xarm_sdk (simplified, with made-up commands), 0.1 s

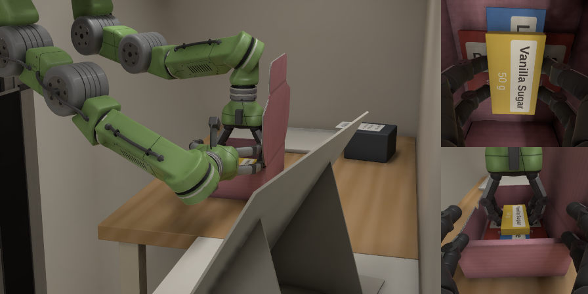R 533 -122 99, 1 100 -10, 100 -1 0, 112, tips 18 -65 147, 18 64 147, -18 64 147, -18 -64 147. L 533 -1 42, -1 0 -100, 100 1 -1, 51, tips 19 34 146, 18 -34 146, -18 -34 147, -18 33 146. Base. Camera 867 -1421 464, -25 93 -25, 97 26 0
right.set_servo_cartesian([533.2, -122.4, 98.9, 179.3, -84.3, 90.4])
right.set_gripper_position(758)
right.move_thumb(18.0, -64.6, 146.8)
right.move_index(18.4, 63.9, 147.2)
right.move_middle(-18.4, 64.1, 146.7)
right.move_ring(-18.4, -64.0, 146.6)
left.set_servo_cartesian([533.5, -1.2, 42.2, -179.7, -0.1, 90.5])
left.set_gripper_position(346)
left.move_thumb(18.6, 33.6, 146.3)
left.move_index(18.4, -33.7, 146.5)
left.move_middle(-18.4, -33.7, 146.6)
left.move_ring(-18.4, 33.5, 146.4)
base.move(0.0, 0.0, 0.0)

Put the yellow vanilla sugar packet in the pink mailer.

right.set_servo_cartesian([531.2, -122.6, 91.9, 179.8, -83.9, 90.0])
right.set_gripper_position(759)
right.move_thumb(18.1, -64.1, 146.8)
right.move_index(18.4, 64.3, 147.1)
right.move_middle(-18.4, 64.0, 147.1)
right.move_ring(-18.4, -64.2, 147.0)
left.set_servo_cartesian([533.8, -1.0, 41.6, -179.8, 0.0, 90.5])
left.set_gripper_position(360)
left.move_thumb(18.6, 34.6, 146.3)
left.move_index(18.4, -35.7, 146.5)
left.move_middle(-18.4, -35.7, 146.6)
left.move_ring(-18.4, 33.9, 146.1)
base.move(-0.1, 0.0, 0.0)
